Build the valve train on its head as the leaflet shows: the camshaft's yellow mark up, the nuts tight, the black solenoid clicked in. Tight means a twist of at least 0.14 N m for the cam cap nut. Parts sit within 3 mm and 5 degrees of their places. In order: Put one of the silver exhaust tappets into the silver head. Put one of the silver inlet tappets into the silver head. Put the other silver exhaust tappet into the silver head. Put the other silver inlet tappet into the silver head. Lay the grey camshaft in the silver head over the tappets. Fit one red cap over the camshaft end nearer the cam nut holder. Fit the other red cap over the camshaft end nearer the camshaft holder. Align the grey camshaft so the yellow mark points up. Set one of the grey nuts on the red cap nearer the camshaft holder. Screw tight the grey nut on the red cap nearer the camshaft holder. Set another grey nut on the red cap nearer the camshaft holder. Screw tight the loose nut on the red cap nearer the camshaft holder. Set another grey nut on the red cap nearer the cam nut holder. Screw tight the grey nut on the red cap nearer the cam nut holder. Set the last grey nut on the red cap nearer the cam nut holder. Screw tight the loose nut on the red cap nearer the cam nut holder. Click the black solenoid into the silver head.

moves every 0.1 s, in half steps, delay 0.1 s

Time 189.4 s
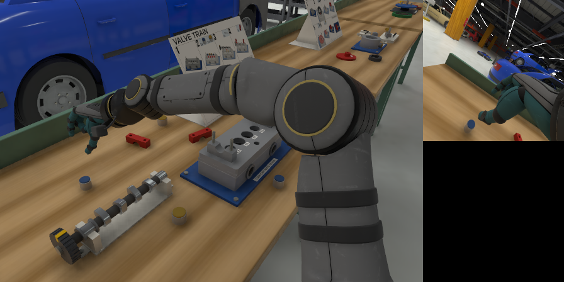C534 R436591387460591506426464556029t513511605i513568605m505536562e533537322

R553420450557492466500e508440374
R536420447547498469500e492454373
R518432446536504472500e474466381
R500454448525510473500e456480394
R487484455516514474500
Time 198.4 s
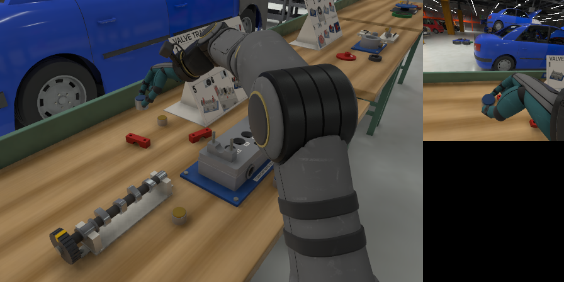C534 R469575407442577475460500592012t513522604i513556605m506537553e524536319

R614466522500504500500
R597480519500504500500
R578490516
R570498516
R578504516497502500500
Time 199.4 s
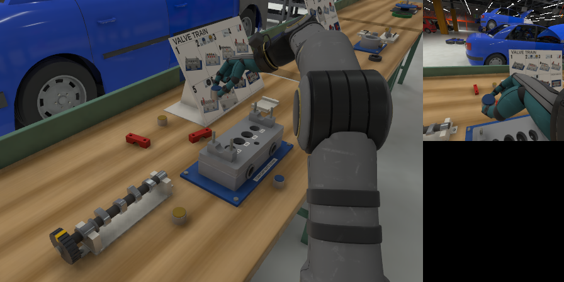C534 R510575415440577478465500594012t513522604i513556605m506537553e536538324

R569620514
R549622509500504500500
R533614506500504500500
R520592503499504498500
R510566500
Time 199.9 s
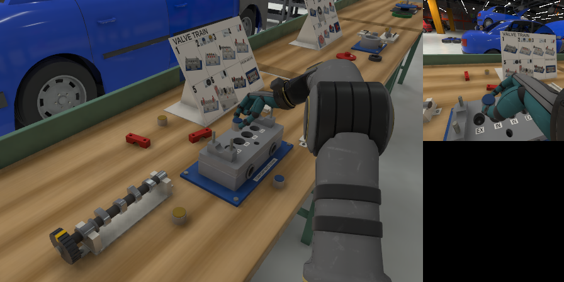C534 R522598418439577480468500595012t513522604i513556605m506537553e542544330

R503542500
hold
hold
hold
hold
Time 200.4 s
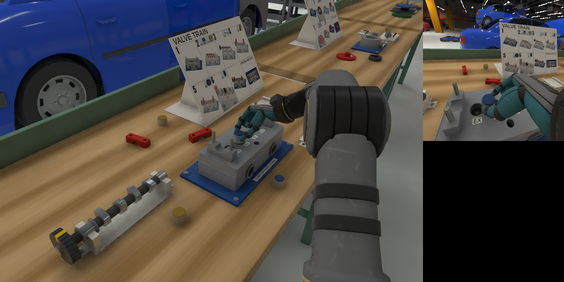C534 R523605418440577480469501595012t513522604i513556605m506537553e542546332

hold
hold
Rt501520494i504479492m500501499
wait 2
R498498494501500502500
R495496489
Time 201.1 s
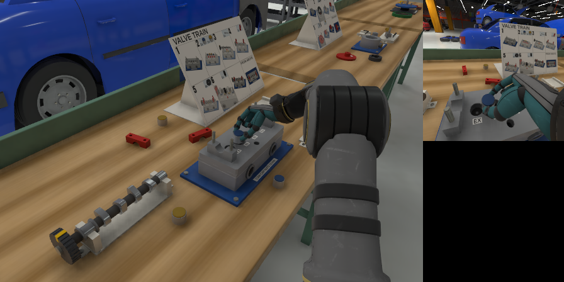C534 R523605418440577480469501595012t510522604i516556605m506538552e542546332

R493494483502500503500t505520493
R492494481
R493494487
hold
Rt506520494
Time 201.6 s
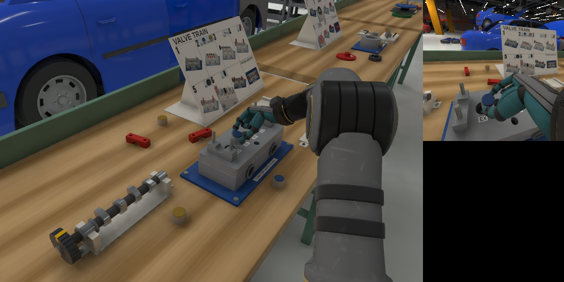C534 R522604415438576481469499595012t511522604i516556605m506538552e542543329

hold
hold
hold
hold
R499500498500500503500
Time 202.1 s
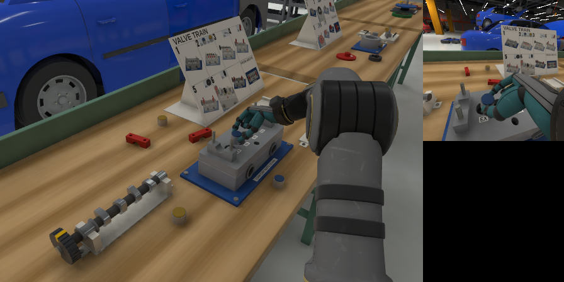C534 R522604415438576481469499595013t514521604i516555605m506538552e542543329

R498500494
R499502491498500504500
R499504491
R498508494
R499510498
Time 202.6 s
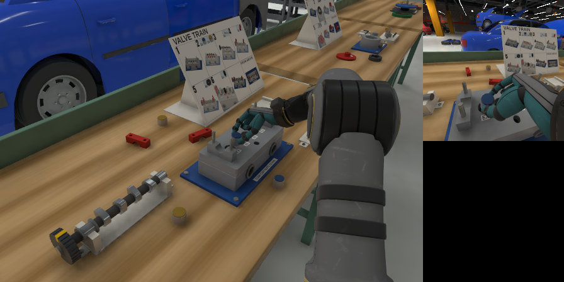C534 R522605414437575480469499595013t514521604i516555605m506538552e542543329

R499512498
R500512500t504521493
R500512500
R498512501
R498510501
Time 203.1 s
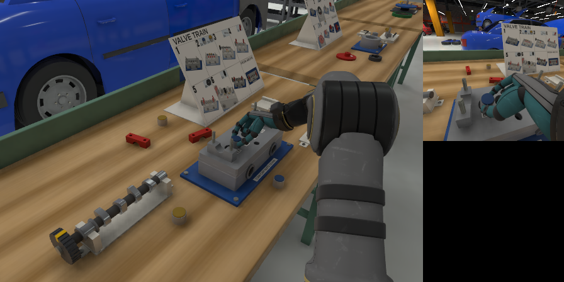C534 R522607414437575480469499595013t515521604i516555605m506538552e543543329

hold
hold
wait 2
R497496500
R496492501
R491492501500500497500
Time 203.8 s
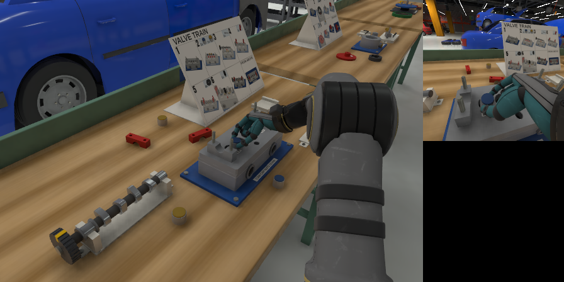C534 R522608414437575480469499595013t515521604i516555605m506538552e543544330

R486494505501500492500
R483496504500500490500
R485496503500500490500
R490498503
hold
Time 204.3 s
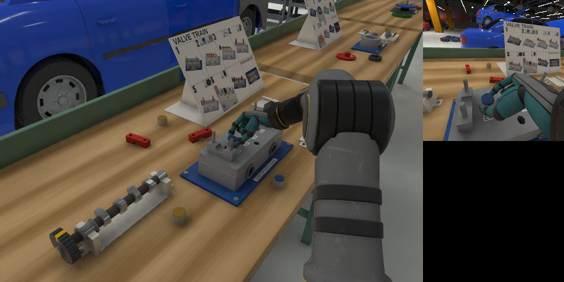C534 R519607414440578480469501595013t515521604i516555605m506538552e541543329

hold
hold
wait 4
R497504500500500497500
R497508500t504521493i500480492
R497510500
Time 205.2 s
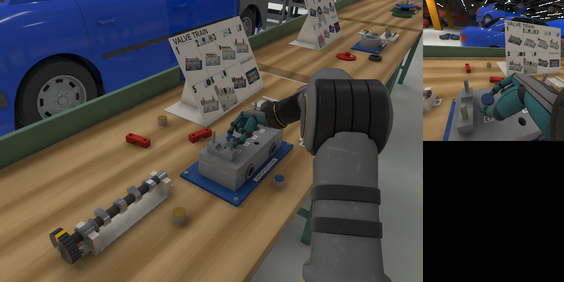C534 R519608414442579480469501595013t515521604i516555605m506538552e540543329

R498512501499500498500
R498512501
R498512501t500521493i503481493
R500514500
Rt497520494
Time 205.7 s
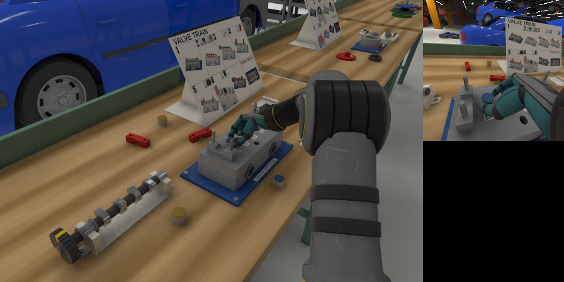C534 R519610415443579480469501595012t519522604i513555605m506538552e540543329

R499512498
hold
Rt495519494
hold
Rt494518495i504479493
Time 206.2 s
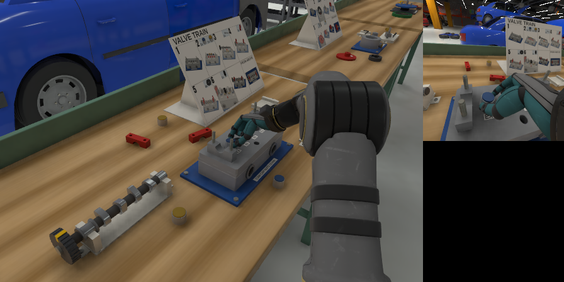C534 R519610415442579480469501595012t520523604i512556605m506538552e540544330

hold
Rt492518494
hold
Rt498519494
hold
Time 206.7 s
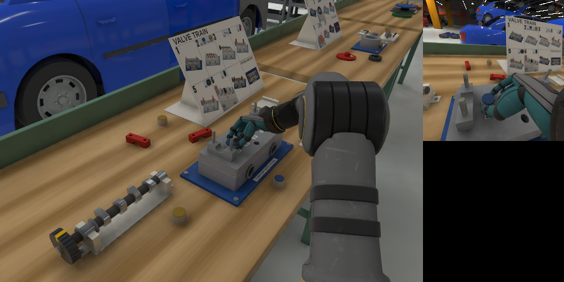C534 R519611414442579480469502595012t514522604i515556605m506538552e540544330

hold
R500500500
hold
hold
Rt501519494i501478492
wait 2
